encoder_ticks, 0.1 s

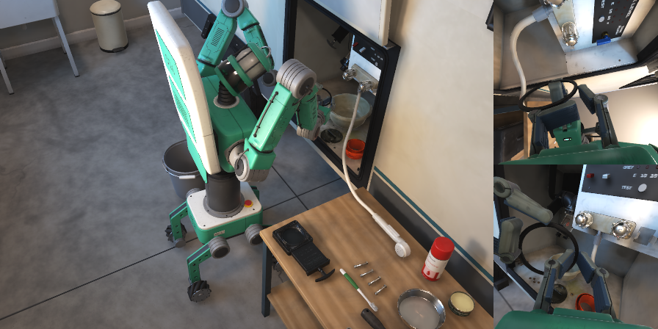R joints 158 0 19 141 160 -71 0, 473 -70 894, 80 60 0, 60 -80 -1, 7. L joints 148 16 48 136 -7 55 -120, 439 -33 936, 69 -73 -1, 0 -1 100, 11. Torso joints 24. Base. Camera -451 -1395 2037, 27 67 -69, 92 -39 -1
3850,2050,2268,3656,3868,1245,2047,7,3731,2228,2591,3597,1968,2672,686,11,24,0,0,2048

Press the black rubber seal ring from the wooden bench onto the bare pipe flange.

3852,2047,2273,3656,3859,1246,2044,1,3721,2223,2593,3584,1957,2672,688,5,24,0,0,2048
